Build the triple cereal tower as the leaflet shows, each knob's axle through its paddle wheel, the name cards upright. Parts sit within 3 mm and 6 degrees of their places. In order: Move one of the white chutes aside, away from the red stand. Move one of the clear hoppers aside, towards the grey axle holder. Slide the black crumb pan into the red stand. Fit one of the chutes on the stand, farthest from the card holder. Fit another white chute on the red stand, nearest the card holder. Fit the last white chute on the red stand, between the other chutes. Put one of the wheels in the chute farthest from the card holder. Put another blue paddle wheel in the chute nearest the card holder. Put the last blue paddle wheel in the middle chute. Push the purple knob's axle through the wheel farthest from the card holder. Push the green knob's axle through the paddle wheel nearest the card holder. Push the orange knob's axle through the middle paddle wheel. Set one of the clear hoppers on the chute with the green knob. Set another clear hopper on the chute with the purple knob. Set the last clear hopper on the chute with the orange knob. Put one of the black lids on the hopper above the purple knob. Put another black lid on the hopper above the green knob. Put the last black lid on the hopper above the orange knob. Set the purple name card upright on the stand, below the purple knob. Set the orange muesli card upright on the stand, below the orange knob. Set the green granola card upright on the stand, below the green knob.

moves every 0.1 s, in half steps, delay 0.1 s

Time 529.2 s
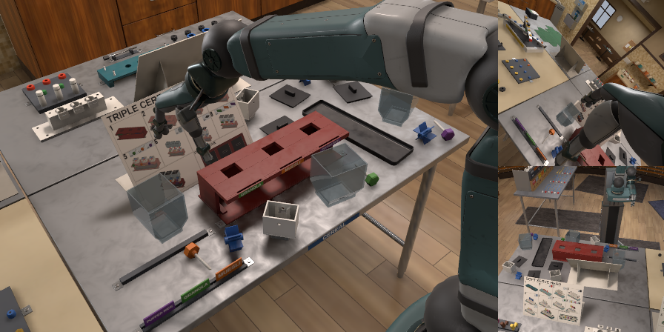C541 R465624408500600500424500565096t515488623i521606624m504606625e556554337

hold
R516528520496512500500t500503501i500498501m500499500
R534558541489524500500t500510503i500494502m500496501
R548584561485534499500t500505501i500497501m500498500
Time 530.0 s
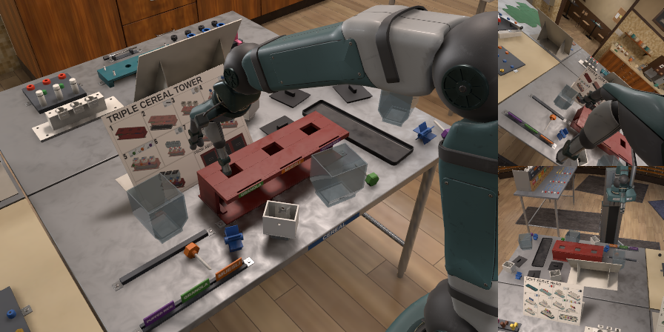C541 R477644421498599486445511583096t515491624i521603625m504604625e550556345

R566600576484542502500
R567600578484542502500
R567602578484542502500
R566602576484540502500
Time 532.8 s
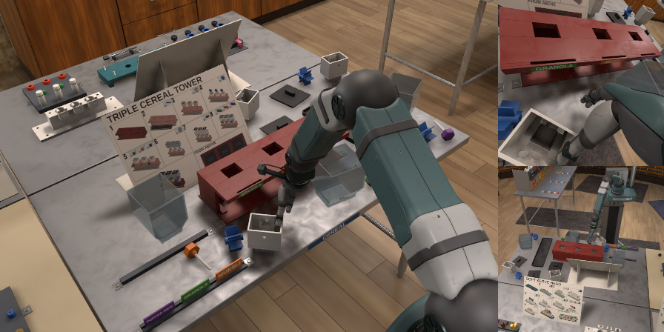C541 R512731463474590465521541589096t515489623i521604625m504604625e540604404

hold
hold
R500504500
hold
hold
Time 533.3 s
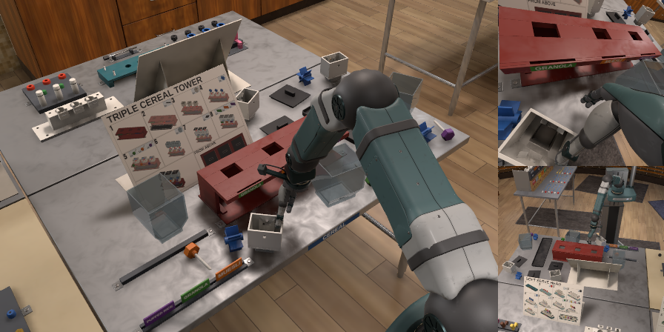C541 R512731463474590465521541589096t515489623i521604625m504604625e540604404

hold
R500482500
R500462500
R500438500
R500426500
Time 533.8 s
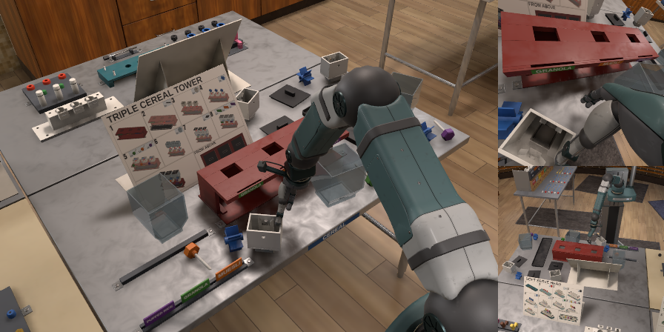C541 R512727463474590465521541589096t515489624i521604625m504604625e540601402

R500422500
R500430500
R500458500
hold
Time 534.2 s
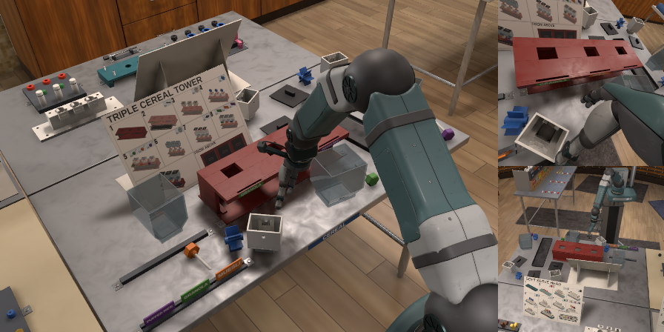C541 R512712463473590465521541589096t515489624i521604625m504604625e542591397

R498500501
hold
hold
hold
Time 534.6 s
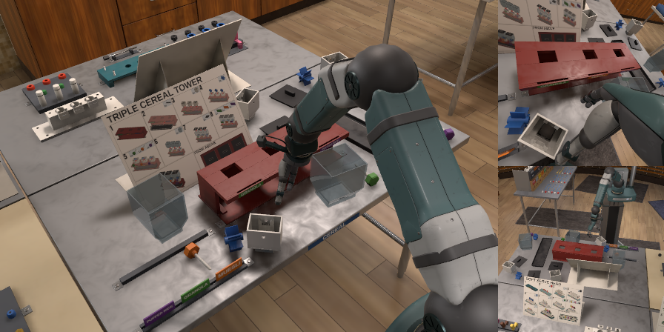C541 R512710463474590465521541589096t515489624i521604625m504604625e542590396

R478504480500496500500
R455504459498492501500
R445510450498488501500
R452522456500488500500
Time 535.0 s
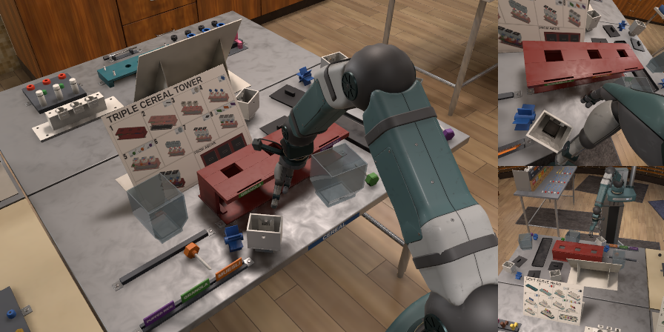C541 R508710459474589463519542589096t515489624i521604625m504604625e540589394

R470542471
R484558487
R494568496
R497566499
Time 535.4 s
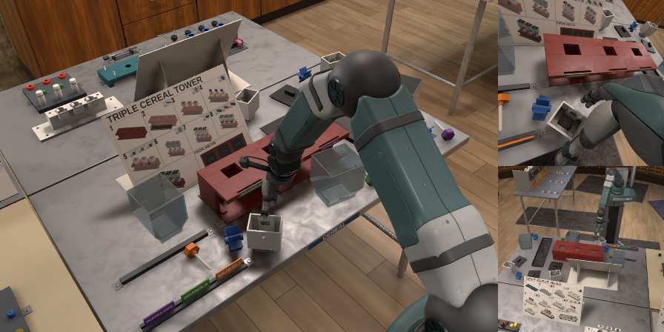C541 R501717453476589462514542590096t515489624i521604625m504604625e536592395

R500552500500500500500
R502538499
R500530500
R500526500
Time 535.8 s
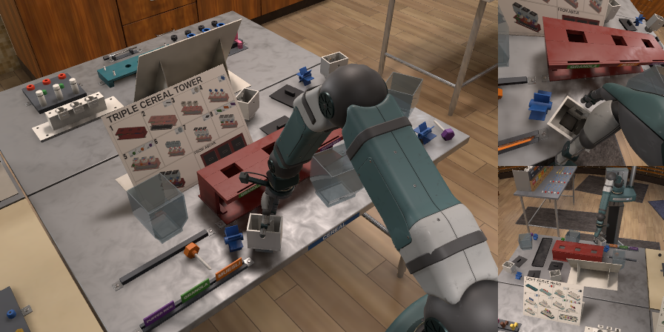C541 R501728453477589462514542590096t515489624i521604625m504604625e534599399

R500518500
hold
R500502500
hold
Rt500508501i500494501m500495500
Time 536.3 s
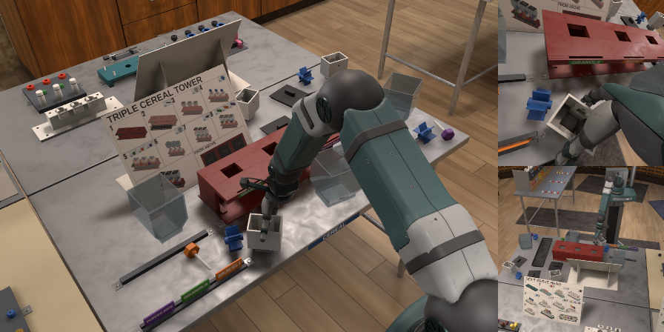C541 R501731453476589462514542590096t515489624i521604625m504604625e533602400

Ri500493501
Ri500494500m500495500
Rt500504500i500496500m500495500
Rt500504500i500496500m500495500
Rt500504500i500496500m500495500
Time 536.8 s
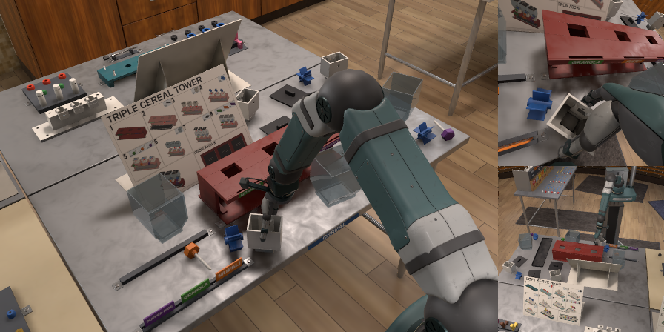C541 R501731453476589462514542590084t515498625i521596626m504598625e533602400

Rt500504500i500496500m500495500
Rt500504500i500496500m500495500
Rt500504500i500496500m500495500
Rt500504500i500496500m500495500
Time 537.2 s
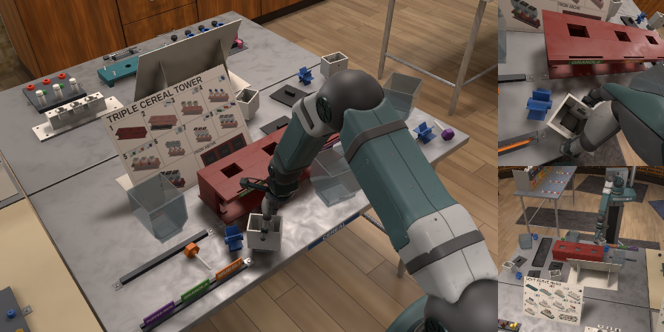C541 R501731453476589462514542590073t515503625i521591626m504591625e533602400

Rt500504500i500496500m500495500
Rt500499500i500496500m499500500
Ri500501500
Rt500507500i500497500m500498500
Rt500516500i500493500m501495500
Rt501520499i500488499m501493499
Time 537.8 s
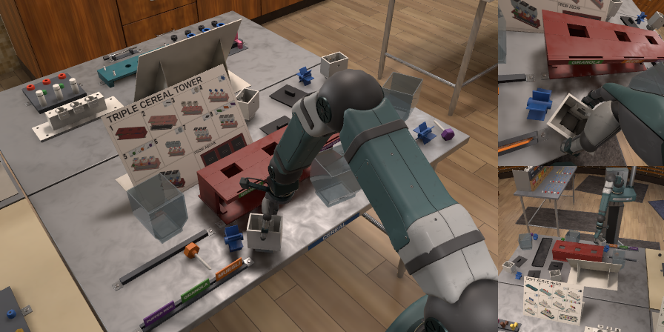C541 R501731453476589462514542590067t515506624i521587626m504588625e533602400

R500500500m500492499
R499484498t500517499i499486499m500490499
R499464498m500490499
R500452500t500516498i500485499m500489499
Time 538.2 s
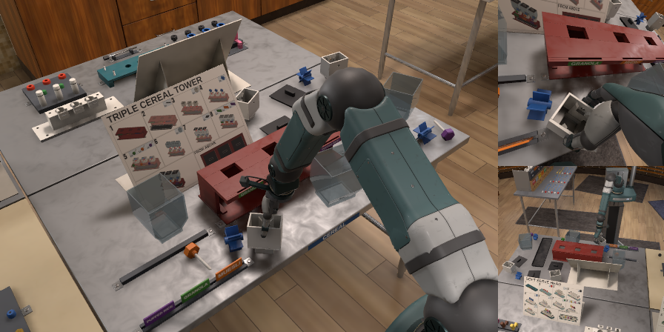C541 R501729453476589462514542590057t516512624i521584625m504585625e533601399

R500450500
R500452500
R500458500
R498472501
